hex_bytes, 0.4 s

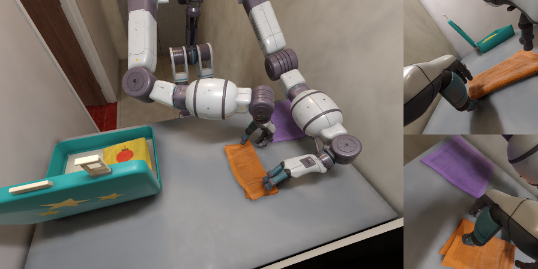R 234 646 509, -33 94 -10, 91 34 24, 64, tips 21 15 153, 30 100 154, 6 101 154. L 286 646 315, -41 90 -13, 85 43 31, 63, tips 21 -16 153, 30 -99 155, 5 -100 155. Base. Camera 690, 1 76 65, 100 -2 0

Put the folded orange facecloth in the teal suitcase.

7F980E7C867C8157F975A80080080080080080080080080080082A7C47077FD7FD78A800800800800800800800800800800800800
